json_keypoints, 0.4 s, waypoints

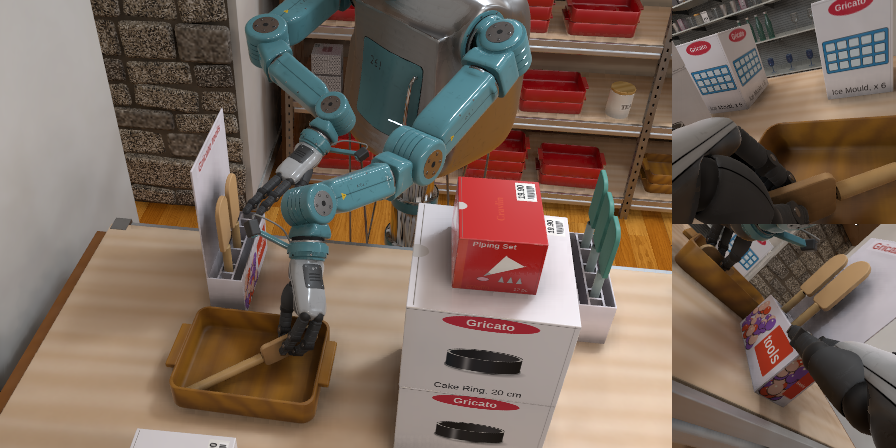R 510 155 1156, 41 4 -91, 88 27 40, 30, tips 56 104 74, 27 144 97, 4 154 102. L 698 443 1167, 44 0 -90, -18 -98 -9, 2, tips 16 -36 124, 21 -53 126, 5 -53 125. Camera 1095 1087 2041, -47 -61 -64, -80 61 0
{"right": {"points": [461.1, 149.5, 1265.1, 488.1, 147.9, 1145.5, 531.8, 161.2, 1165.6], "thumb": [55.8, 103.9, 74.0], "index": [26.6, 143.8, 96.5], "middle": [4.2, 153.7, 101.7]}, "left": {"points": [645.1, 442.5, 1274.5, 696.6, 432.3, 1166.0, 700.4, 453.4, 1168.0], "thumb": [15.8, -36.4, 123.7], "index": [21.1, -52.9, 125.7], "middle": [5.4, -53.1, 124.7]}}

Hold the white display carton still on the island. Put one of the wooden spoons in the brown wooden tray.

{"right": {"points": [463.4, 149.0, 1260.5, 493.9, 148.2, 1143.2, 524.8, 157.6, 1156.3], "thumb": [55.8, 103.9, 73.9], "index": [25.8, 138.3, 102.6], "middle": [5.2, 148.8, 106.7]}, "left": {"points": [645.6, 442.7, 1274.1, 696.5, 430.3, 1165.4, 701.2, 455.9, 1167.8], "thumb": [15.6, -33.9, 123.2], "index": [21.0, -56.0, 125.2], "middle": [6.1, -55.9, 124.3]}}
